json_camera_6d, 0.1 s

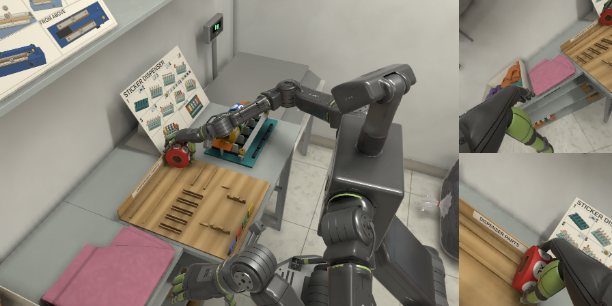R -195 6 1402, -37 71 60, -90 -43 -5, 88, tips 15 -5 124, 24 101 126, 6 95 125, -10 40 62, -21 40 56. L -51 311 802, 1 73 68, 95 20 -23, 96, tips 15 12 123, 21 -106 124, 4 -106 125, -13 -107 122, -28 -104 102. Base. Camera 1792, 0 -73 -68
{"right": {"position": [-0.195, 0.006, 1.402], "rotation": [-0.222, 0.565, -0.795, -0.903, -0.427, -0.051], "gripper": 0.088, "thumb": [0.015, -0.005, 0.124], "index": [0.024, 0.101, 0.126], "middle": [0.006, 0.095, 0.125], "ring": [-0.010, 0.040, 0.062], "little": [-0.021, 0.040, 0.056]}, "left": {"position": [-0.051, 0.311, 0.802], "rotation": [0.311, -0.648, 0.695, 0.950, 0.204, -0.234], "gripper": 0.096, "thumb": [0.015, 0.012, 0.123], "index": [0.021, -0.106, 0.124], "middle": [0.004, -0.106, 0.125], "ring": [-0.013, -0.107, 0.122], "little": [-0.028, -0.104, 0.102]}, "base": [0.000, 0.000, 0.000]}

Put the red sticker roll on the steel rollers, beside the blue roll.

{"right": {"position": [-0.195, 0.007, 1.403], "rotation": [-0.221, 0.566, -0.794, -0.904, -0.425, -0.052], "gripper": 0.073, "thumb": [0.015, 0.016, 0.126], "index": [0.023, 0.091, 0.128], "middle": [0.006, 0.088, 0.125], "ring": [-0.010, 0.040, 0.060], "little": [-0.020, 0.039, 0.055]}, "left": {"position": [-0.051, 0.310, 0.802], "rotation": [0.311, -0.648, 0.695, 0.950, 0.204, -0.234], "gripper": 0.096, "thumb": [0.015, 0.012, 0.123], "index": [0.021, -0.106, 0.124], "middle": [0.004, -0.106, 0.125], "ring": [-0.013, -0.107, 0.122], "little": [-0.028, -0.104, 0.102]}, "base": [0.000, 0.000, 0.000]}
